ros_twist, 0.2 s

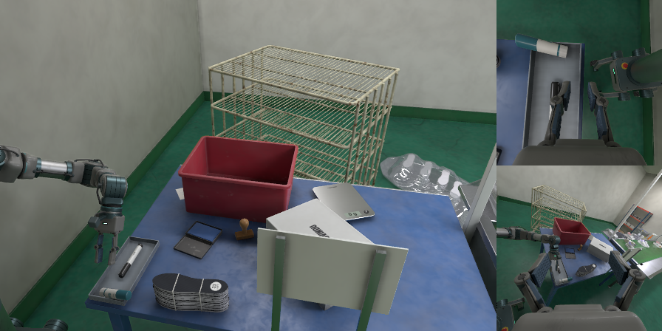R 296 -165 1285, 63 76 -16, 74 -53 41, 96. L 447 69 822, -9 -56 -82, -99 16 -1, 30. Base. Camera 914 -725 1662, -4 85 -53, 100 4 0

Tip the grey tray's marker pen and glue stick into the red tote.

right_twist: {linear: {x: 0.000, y: 0.000, z: 0.000}, angular: {x: 0.00, y: 0.00, z: 0.00}}
right_gripper: {position: 0.096}
left_twist: {linear: {x: -0.002, y: 0.000, z: -0.069}, angular: {x: -0.02, y: 0.01, z: -0.02}}
left_gripper: {position: 0.030}
cmd_vel: {linear: {x: 0.000, y: 0.000}, angular: {z: 0.00}}
